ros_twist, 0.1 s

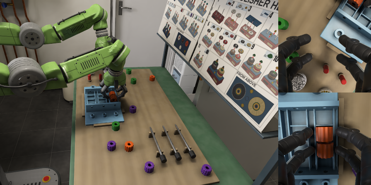R 541 52 66, 0 34 -94, 100 0 0, 36, tips 18 -26 147, 18 26 147, -18 26 146, -18 -26 146. L 544 211 129, 20 -33 -92, -85 -53 0, 44, tips 18 30 147, 18 -30 147, -18 -30 146, -18 30 147. Base. Camera 424 -713 582, 25 80 -54, 97 -24 9

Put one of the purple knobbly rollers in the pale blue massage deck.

right_twist: {linear: {x: -0.001, y: 0.001, z: 0.026}, angular: {x: 0.04, y: -0.01, z: 0.00}}
right_gripper: {position: 0.036}
right_thumb: {thumb_x: 0.000, thumb_y: 0.000, thumb_z: 0.000}
right_index: {index_x: 0.000, index_y: 0.000, index_z: 0.000}
right_middle: {middle_x: 0.000, middle_y: 0.000, middle_z: 0.000}
right_ring: {ring_x: 0.000, ring_y: 0.000, ring_z: 0.000}
left_twist: {linear: {x: 0.009, y: -0.018, z: -0.005}, angular: {x: 0.00, y: 0.00, z: 0.00}}
left_gripper: {position: 0.044}
left_thumb: {thumb_x: 0.000, thumb_y: 0.000, thumb_z: 0.000}
left_index: {index_x: 0.000, index_y: 0.000, index_z: 0.000}
left_middle: {middle_x: 0.000, middle_y: 0.000, middle_z: 0.000}
left_ring: {ring_x: 0.000, ring_y: 0.000, ring_z: 0.000}
cmd_vel: {linear: {x: 0.000, y: 0.000}, angular: {z: 0.00}}
